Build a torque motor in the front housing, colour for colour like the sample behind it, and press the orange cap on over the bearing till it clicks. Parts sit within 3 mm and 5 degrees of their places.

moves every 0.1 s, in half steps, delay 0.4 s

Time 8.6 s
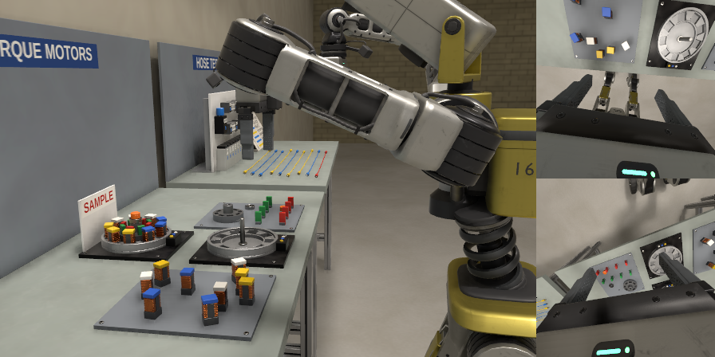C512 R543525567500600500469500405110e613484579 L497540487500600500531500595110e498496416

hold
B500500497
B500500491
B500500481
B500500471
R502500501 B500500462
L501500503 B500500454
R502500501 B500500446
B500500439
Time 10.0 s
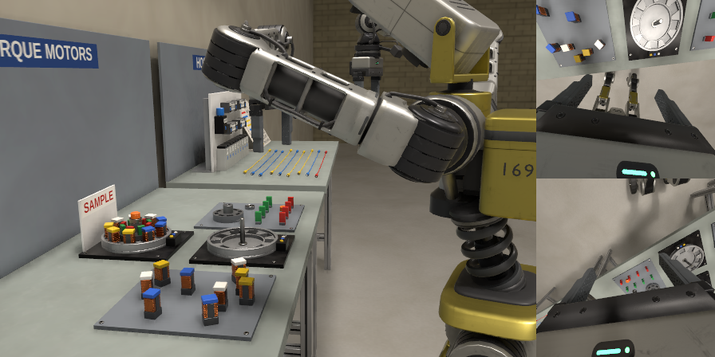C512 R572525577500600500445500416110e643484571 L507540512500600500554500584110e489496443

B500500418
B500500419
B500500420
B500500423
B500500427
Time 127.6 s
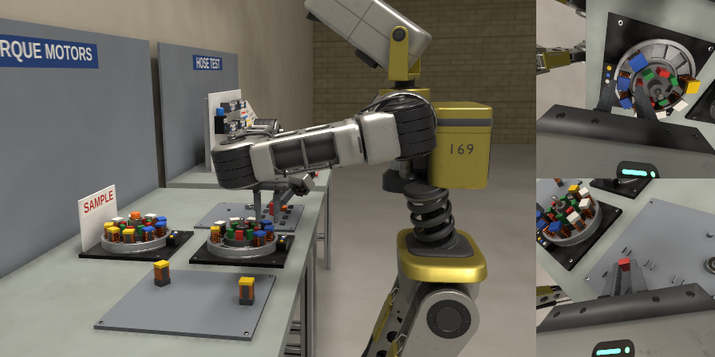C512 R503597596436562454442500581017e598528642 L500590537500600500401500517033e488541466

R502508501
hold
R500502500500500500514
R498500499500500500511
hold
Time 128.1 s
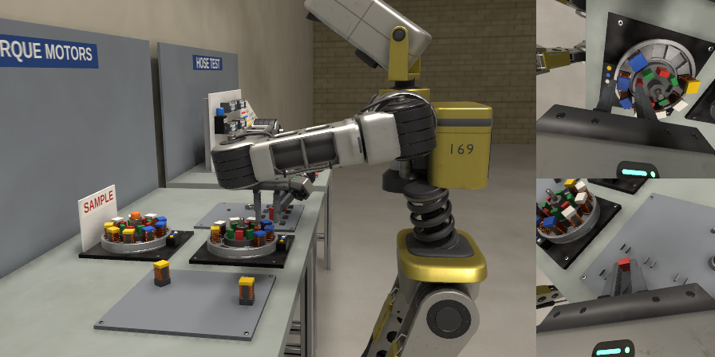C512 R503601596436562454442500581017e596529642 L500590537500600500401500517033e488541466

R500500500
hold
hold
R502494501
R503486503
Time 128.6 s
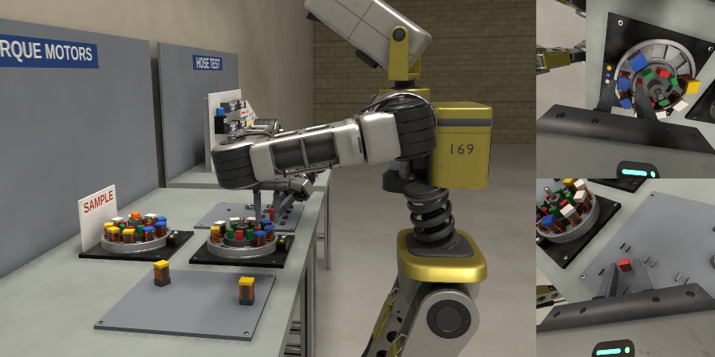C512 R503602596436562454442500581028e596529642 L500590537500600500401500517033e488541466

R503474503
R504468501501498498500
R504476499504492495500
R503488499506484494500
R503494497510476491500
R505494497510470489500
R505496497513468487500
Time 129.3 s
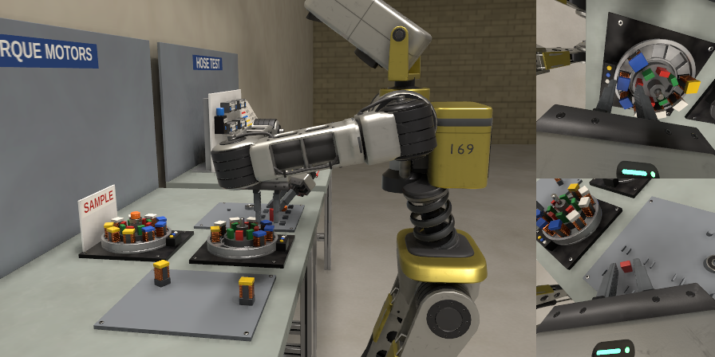C512 R504596597437563454441500581028e600528641 L500590537500600500401500517033e488541466

R505498497515468488500
R504496499515470488500
R504496499514470490500
R503496499516468491500
R501498498518468491500
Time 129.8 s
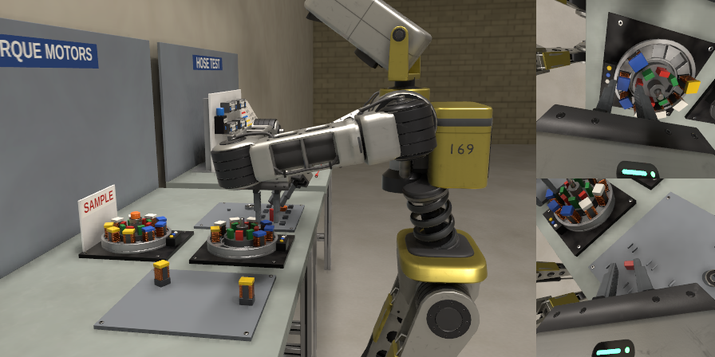C512 R506594596456573447423500564028e594528642 L500590537500600500401500517033e488541466

R501498498517468493500
R501498498517468493500e458490501 Le500500500
R501498498516468495500
R498500499518468496500
R500502500518468496500
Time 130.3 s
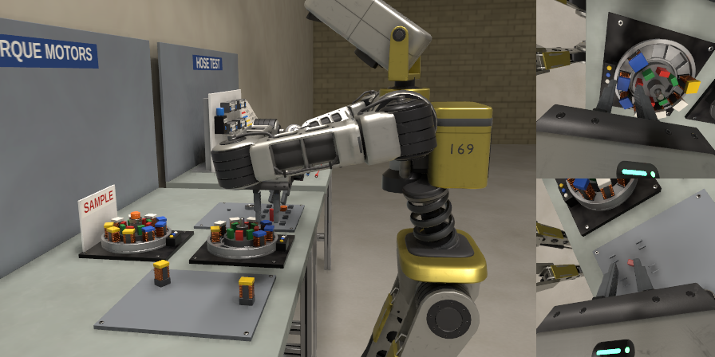C512 R506594596479584449408500539028e584528643 L500590537500600500401500517033e488541466

R498500499518470498500
R496502499517470499500
R496502501519468500500
R496502501518468502500
R496502501518468502500
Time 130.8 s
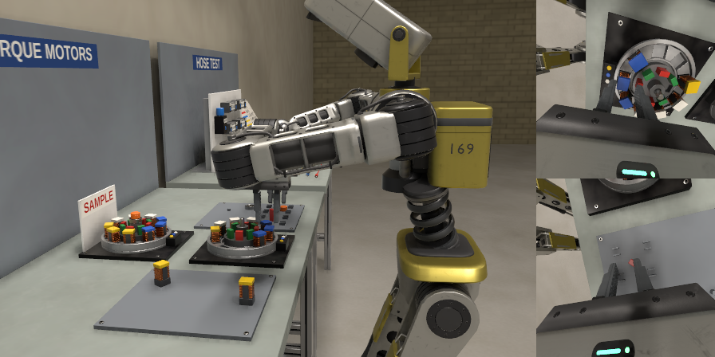C512 R506593595496592460400500510028e573526643 L500590537500600500401500517033e488541466

R498502499518468502500
R496502501518468504493
R494502500517468506500
R494502500516470508500e479490493
R494502500516470508500
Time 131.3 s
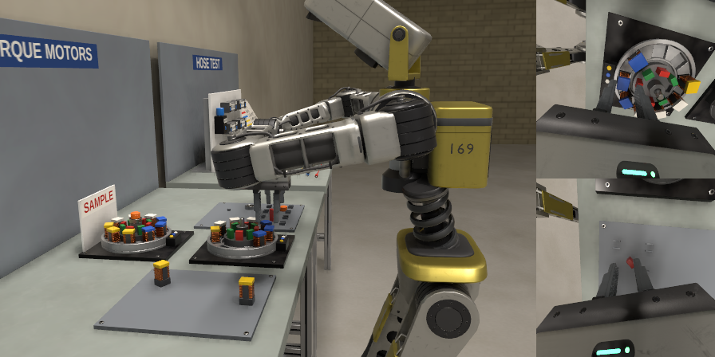C512 R505594595505597477402500480028e564525641 L500590537500600500401500517033e488541466

R493500502516470508500
R495500503513474506500 L500500500
R496500501508480507500
R498502499505488504500
hold
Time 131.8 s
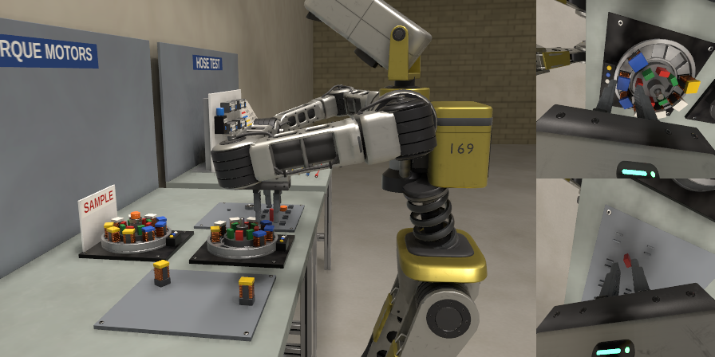C512 R504594595503600494412500453021e559523639 L500590537500600500401500517033e488541466

R500502500
hold
hold
hold
R500508500 L485496487500504500500
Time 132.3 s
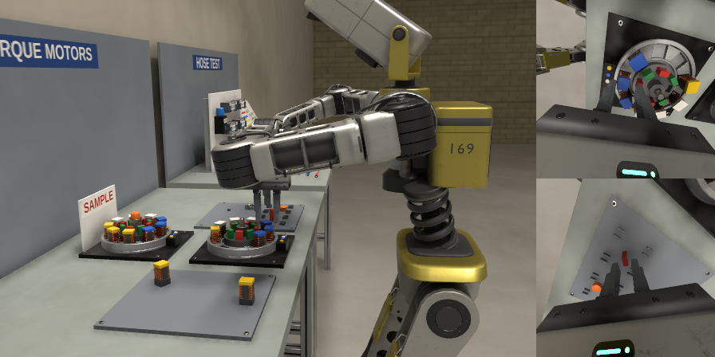C512 R503595596500600500419500442021e558523639 L500590537500600500401500517033e488541466

R502516501 L470494471500510500500
R502522501 L452496454500516500500
R502524501 L439498444500518500500
R500524500 L429498434500518500500
R500520500 L424498430500518500500
R500514500 L423500428500518500500
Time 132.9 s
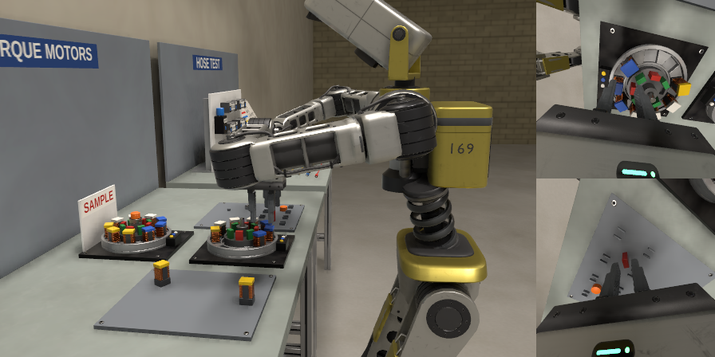C512 R503598596500600500419500442021e558524639 L494589531500600500403500524033e488539459

R500508500502500501479 L423500428500520500500
L423500428500520500500
L423500428500518500500
L423500428499518502500
L423500428499520502500
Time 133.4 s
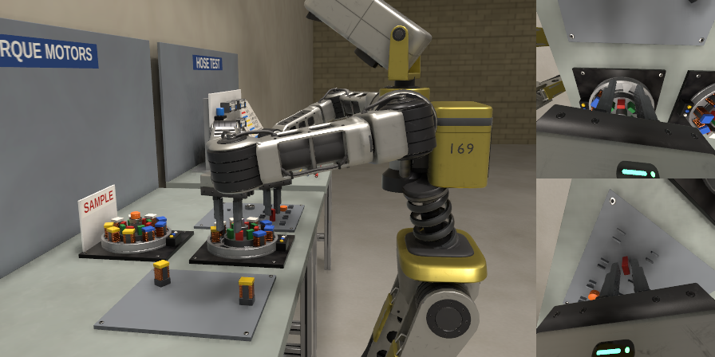C512 R503602596500600500418500442009e557526639 L474589512500600500408500540033e489537442

L428502432497520501500
L436508440498518499500
L452514454500516500500
L467516468500512500500
L482512484499506502500
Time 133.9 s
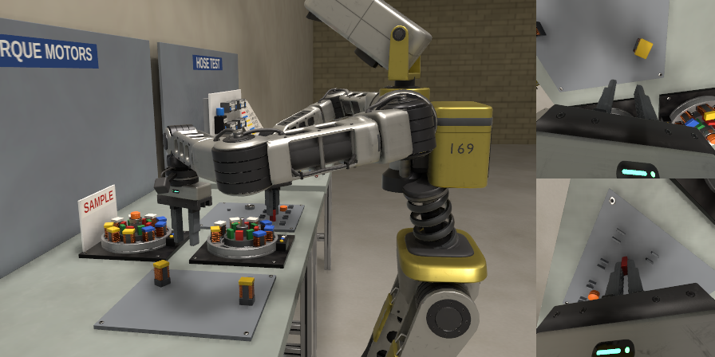C512 R503602596500600500418500442009e557526639 L454589493500600500417500556033e492535432

L495506496499502502500
hold
L500500500
hold
hold
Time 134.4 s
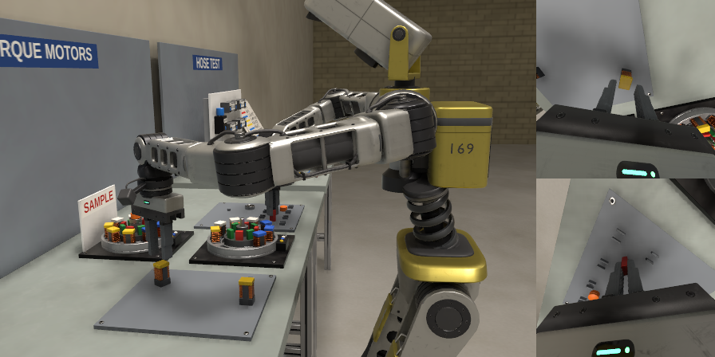C512 R503602596500600500418500442009e557526639 L446592486500600500422500563033e493536431

R500482500 L500506500
R501460498 L499516502500502500500
R494438492500508500500 L499524502
R488430479500518500500e487470494 L500526500
R475446449500526500500 L500524500
R461470422500530500500 L500520500
R453486408500534500500 L500514500
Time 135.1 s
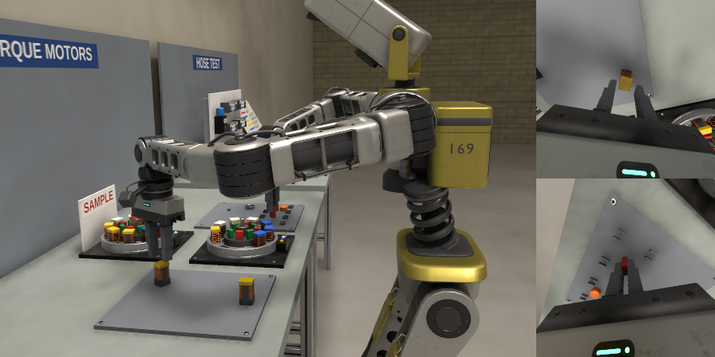C512 R503597595500600500418500443009e558524639 L446594486500600500423500564033e493537431

R453490406500534500500 L500508500500500500467
R455490407498534499500e419488439
R453490408497534501500e424488432 L500502500
R453490408499534502500
R453492408499534502500
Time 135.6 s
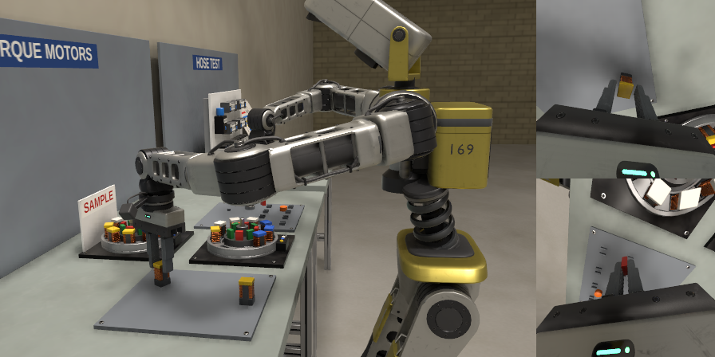C512 R494586578500600501406501466009e539519629 L446599486500600500423500564030e493539432

R457496414499534502500
R462502424500532500500
R469508441500528500500
R478512459499522502500
R490510480499512502500
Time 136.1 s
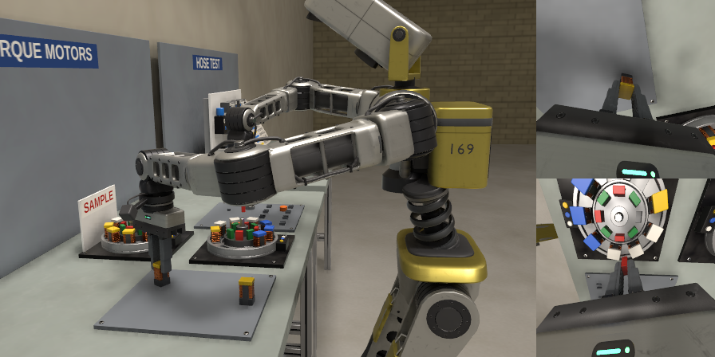C512 R482584553500600500400500498009e521517610 L446599486500600500423500564022e493539432

R496506494
hold
hold
hold
R500508500
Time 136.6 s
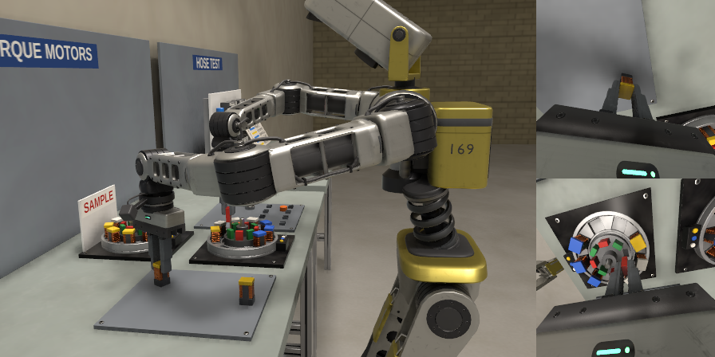C512 R476586541500600500401500517009e515519600 L446599486500600500423500564022e493539432

R500518500
R500524500500498500500
R502528501
R502528501
R500522500
R498518499
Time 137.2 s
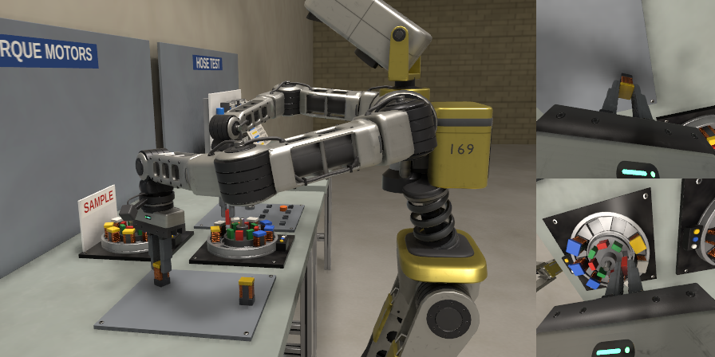C512 R476589541500600500401500517009e515520600 L446599486500600500423500564022e493539432

R500518500
R500516500
R500514500
R500510500
R500508500
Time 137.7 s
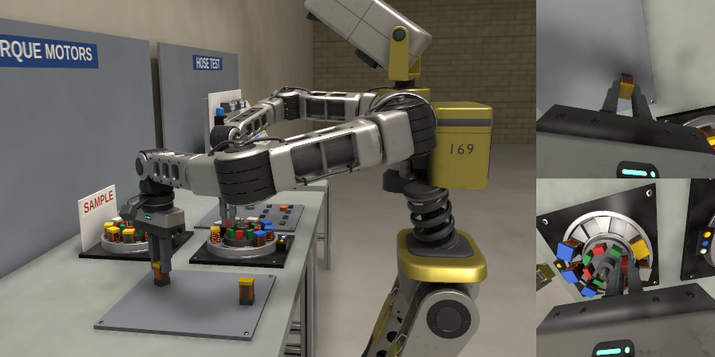C512 R476595541500600500401500516009e515524600 L446599486500600500423500564022e493539432

hold
hold
R500502500500500500514 L500492500
R500502500500500500506 L500480500
L500464500
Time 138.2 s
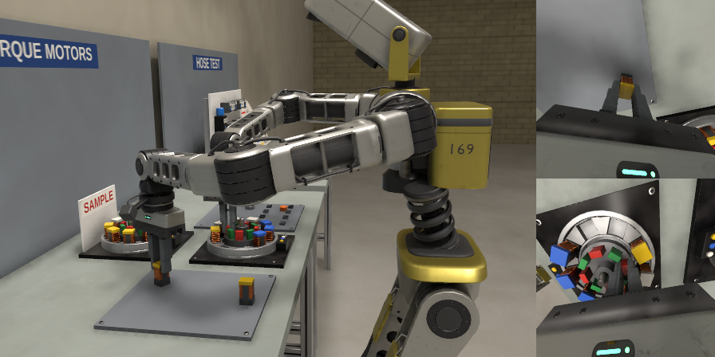C512 R476598541500600500401500516009e515525600 L446599486500600500423500564022e493539432

L499454502500502500500
R500494500 L503448505500506500500
R500482500 L508450509500512500500
R499460504 L520460517500518500500
R500446513500500500531e507466511 L530474529500520500500
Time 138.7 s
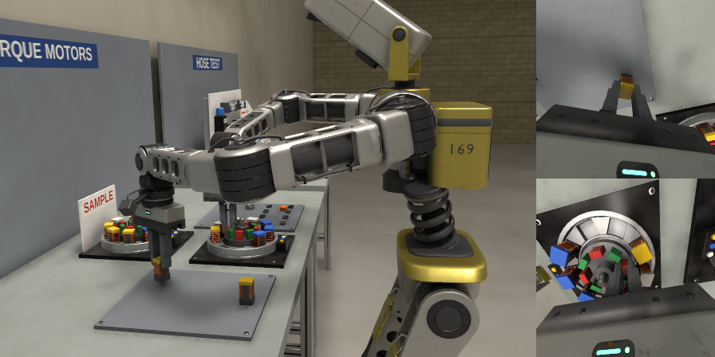C512 R476598541500600500401500516009e515525600 L446594486500600500423500564022e493536431

R506458544 L537484535500522500500
R510480577 L538490538500524500500
R510498596 L538494538500524500500
R509506600 L538494538500522500500
R511510601 L539494536501522498500
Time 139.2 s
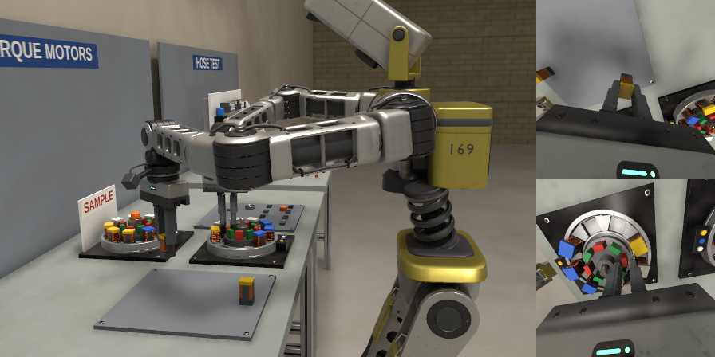C512 R476589543500600500401500516032e517519604 L451584491500600500433500574022e492533432

R511512601 L540492537501522498500
R511512601 L540492539500522500500
R511510599e554502548 L538494538500522500500
R511510599e550500540 L538494538500524500500
R511510601 L539494536500524500500
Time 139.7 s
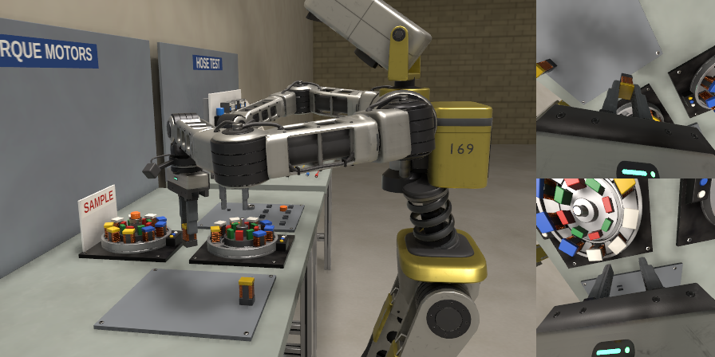C512 R479589569500600500401500516046e530520621 L461583500500600500450500587022e491533436

R511510601500502500500 L539494536500522500500
R511510601 L538494538500522500500
R511510601 L538494538500522500500
R511510599 L539498536501522498500
R509512592 L535504533501524498500
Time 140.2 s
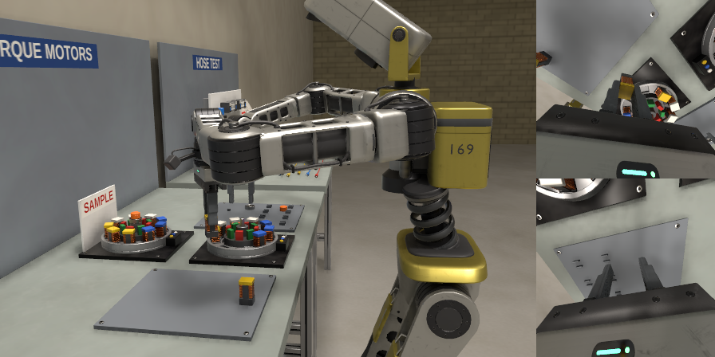C512 R482592596500600500401500516046e544522633 L471581511500600500470500595022e489532442

R509516581 L532510530500524500500
R506518563 L524510523500518500500
R504516544 L516508516500514500500
R501510522 L508506509
R500504506 L503504503
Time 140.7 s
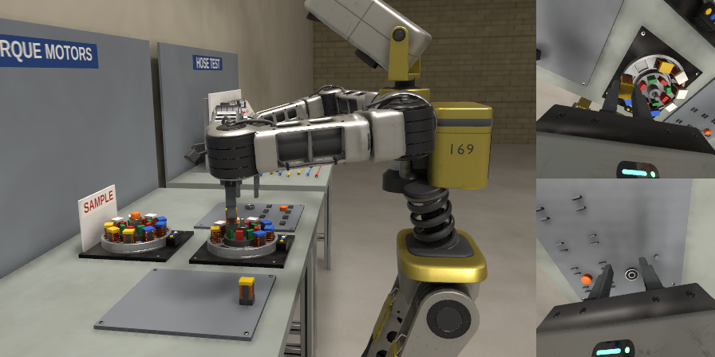C512 R484595622500600500401500517046e554525637 L481581520500600500491500600022e487533449

L500502500500500500500
hold
hold
L500498500
R500502500 L500500500
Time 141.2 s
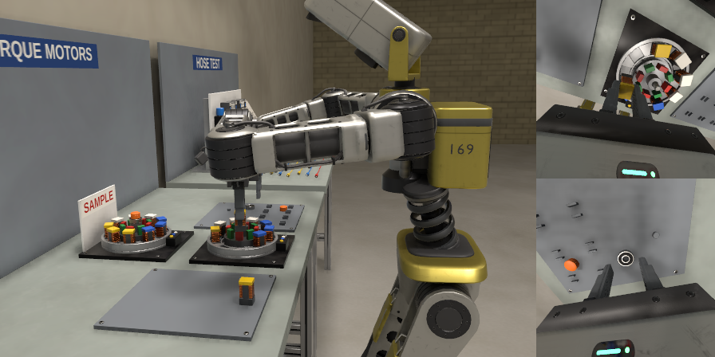C512 R485598630500600500401500517046e555526638 L484583523500600500500500600022e487534452

R500510500e495494496 L500508500
R500518500e494498498 L500520500
R500522500 L500532500
R502528501 L500538500
R502526501 L500536500
R500522500 L500530500
R500514500 L501524498
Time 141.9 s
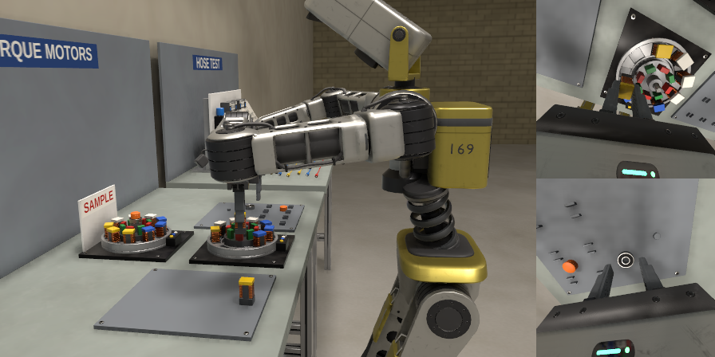C512 R485601630500600500401500517046e554526638 L484586523500600500500500600022e488536451

R500508500500500500460 L500518500
R500504500500500500460 L500514500
R500502500500500500460 L500512500
L500510500
hold
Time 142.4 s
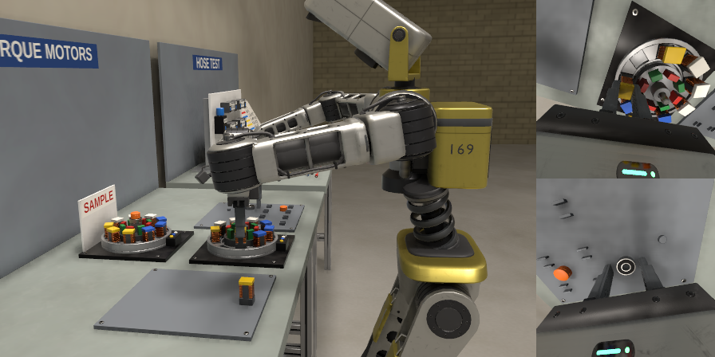C512 R485606630500600500401500517046e553528637 L484595523500600500500500600022e488540451

hold
L500500500
hold
hold
hold
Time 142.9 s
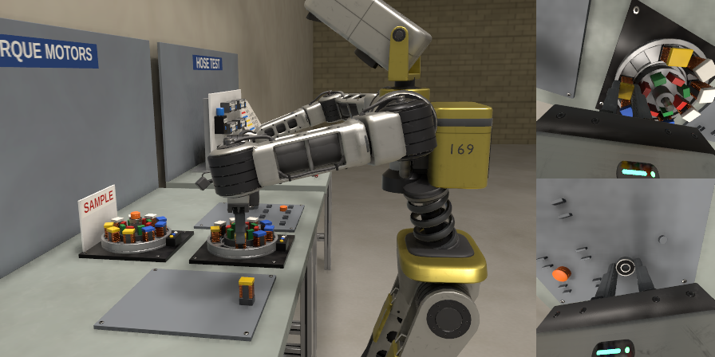C512 R485607630500600500401500517030e553528637 L484597523500600500500500600022e488541451

hold
R500482500 L500502500500500500514
R500458500 L500502500500500500505
R499434497
R499424491 L500500500
R498434461 L500492500
R499454428 L500482500
R500474405 L501464498
R498486398e469484485 L501452490500500500506
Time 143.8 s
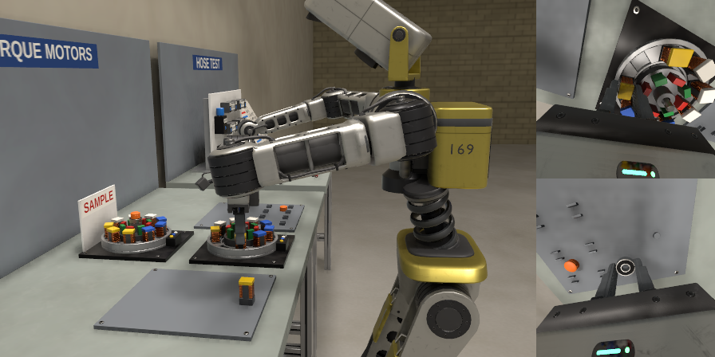C512 R485594629500600500401500517030e555524638 L484597523500600500500500600027e488541451

R499490396 L504458463500502500500
R499490396 L506472432500504500500
R499490396 L508488414500506500500
R499490396 L509498410500508500500
R501492397 L511504411499508497500
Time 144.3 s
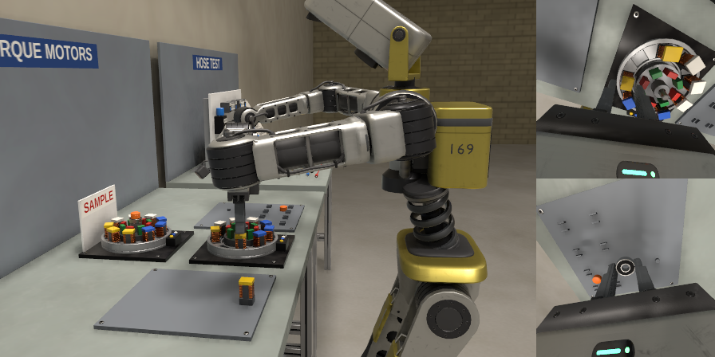C512 R485587606500600500401500517030e550520635 L485589520500600500500500600033e488536448

R500492399e446486459 L511504411499508497500
R498492398 L510504408500508500500
R499490396 L510504408500508500500
R499490396 L509504410498508499500
R498492398 L508504412498508499500
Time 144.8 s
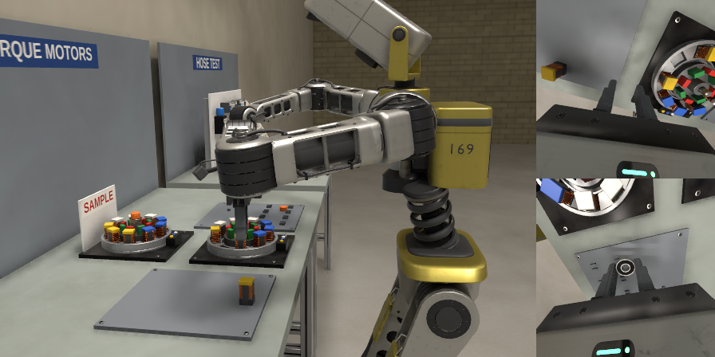C512 R485585578500600500401500517030e536518627 L487587496500600500507500600033e496535425

R498498404 L508508418500508500500
R499502415 L508512427500508500500
R501510435 L505514442498508499500
R500514456e480502466 L503514459
R499510477e490496480 L503510480500502500500
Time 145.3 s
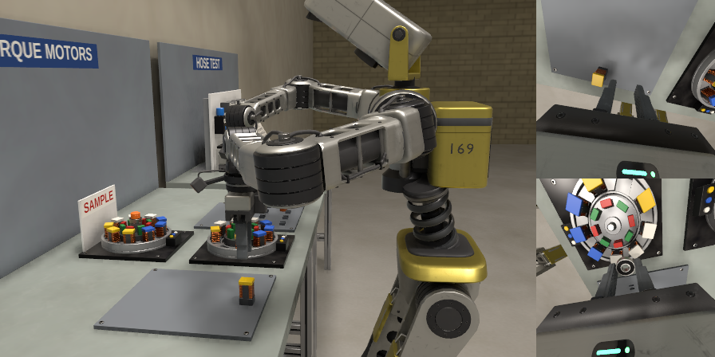C512 R484583550500600500401500517030e522516611 L490589472500600500515500599033e512533404

R498504493e496498492 L502506494
L500502500
hold
hold
hold
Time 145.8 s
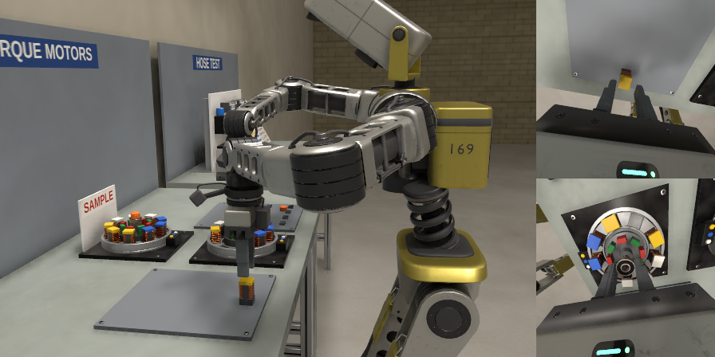C512 R484585540500600500401500517030e517516603 L491592463500600500519500598033e520533397

R500502500 L500508500
R500504500 L500516500
R500506500 L500524500
R502506501 L500526500
R502510501 L500524500
R500512500 L500520500500498500500
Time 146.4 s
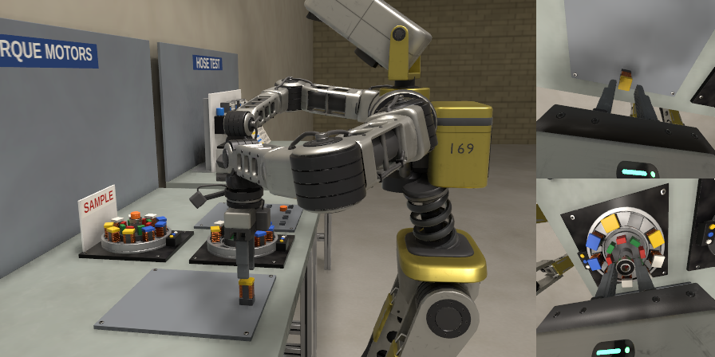C512 R484585540500600500401500517030e517517603 L490593463500600500518500598033e520533397

R500514500 L500514500
R500514500 L500508500500500500467
R500516500
R500516500
R500514500
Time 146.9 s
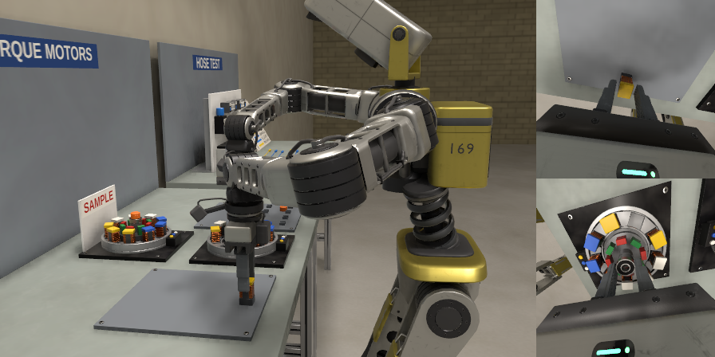C512 R484588540500600500401500517030e517518603 L490599463500600500518500598033e520535398

R500510500
R500508500
R500506500
hold
hold
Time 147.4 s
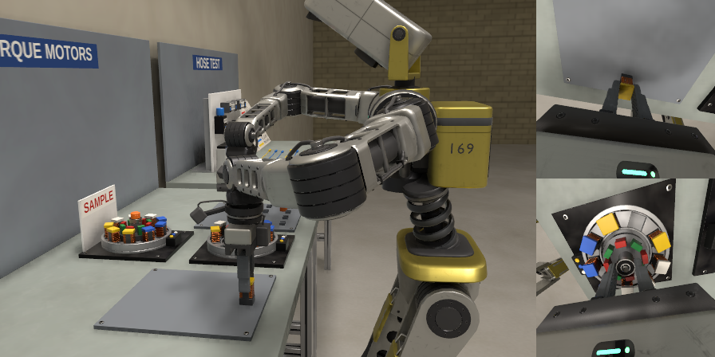C512 R484592540500600500401500517030e516520603 L490600463500600500518500598022e520535398

R500502500500500500514 L500488500
R500502500500500500510 L500472500
L499456502500504500500
R500498500 L498444506500508500500
R500490500 L496444520500510500500
R501478503 L490454537500512500500e465488522
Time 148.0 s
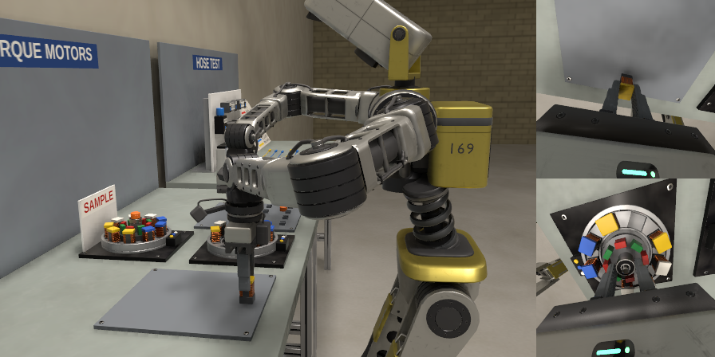C512 R484593540500600500401500517040e516520603 L490597463500600500518500598022e520534398

R503460509 L485470552500512500500e449490540
R508450522500500500497 L483484562500514500500
R518468554 L484492566500514500500
R528494585 L483492568500514500500
R535512604 L481492570500512500500
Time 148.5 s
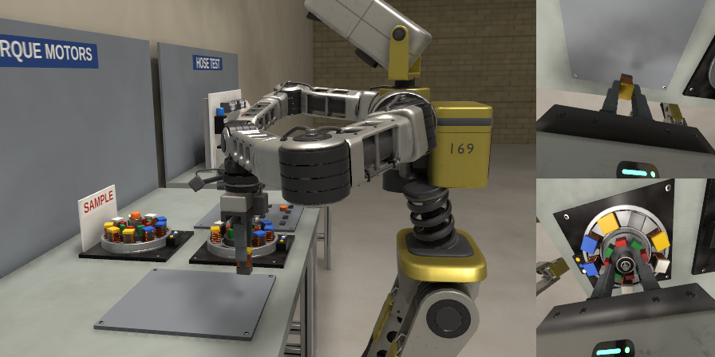C512 R485588541500600500401500517040e517518604 L488585470500600500527500596022e513531402

R537516605 L482494568502512501500
R535518604e575504572 L482494566502514501500
R535518603 L484492566499514502500
R535516604 L483492568499514502500
R535518604 L483494568500514500500
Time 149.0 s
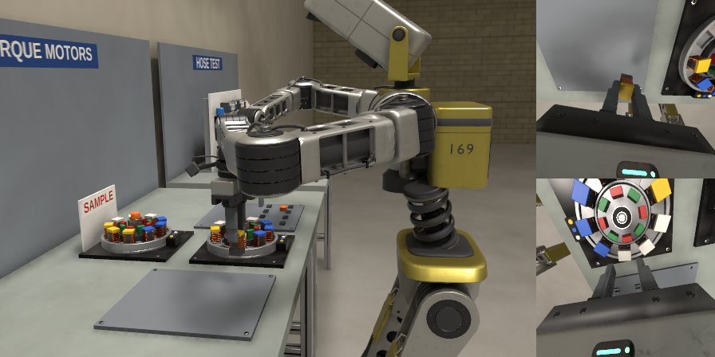C512 R492586563499600500401499517037e531517622 L484583488500600500539500592022e499532418

R535518603 L482494568500514500500
R535518603 L482494566502512501500
R535516604 L482494566502512501500
R533516602 L482494566500514500500
R531518595 L485500563499514502500
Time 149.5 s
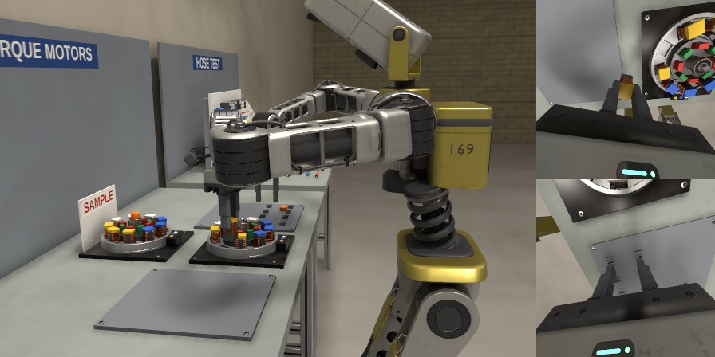C512 R501591590500600500401500517037e555521638 L479581506500600499551500586022e491532436

R528520585 L486508554501512503500
R523520565 L489510540502510501500
R514518545 L492510529500510500500
R507512523 L495508515
R501506509 L498506506
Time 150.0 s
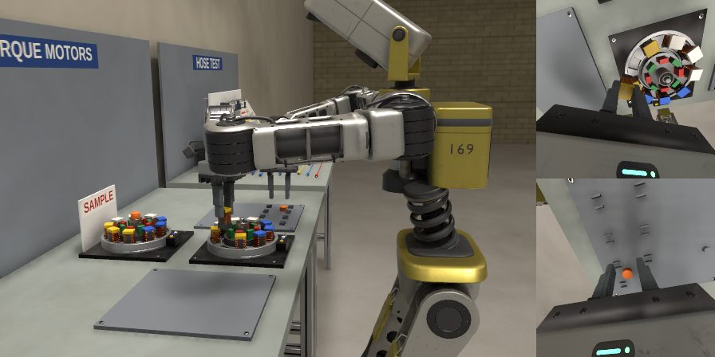C512 R510595617500600500401500517037e576525643 L475581523500600500561500579022e487531452

R500502500
hold
hold
hold
R500508500 L501508498
